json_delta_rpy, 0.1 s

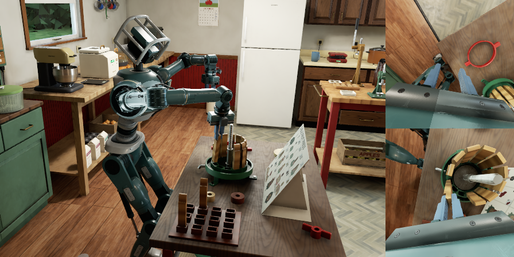R 476 -229 228, -9 17 -98, 87 49 1, 11. L 360 289 282, 1 0 -100, 74 -68 1, 44. Base. Camera 633 -1721 799, -17 93 -34, 98 19 2

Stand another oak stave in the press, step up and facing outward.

{"right": {"position": {"x": 0.6, "y": 1.8, "z": -2.2}, "grip": 0.00}}
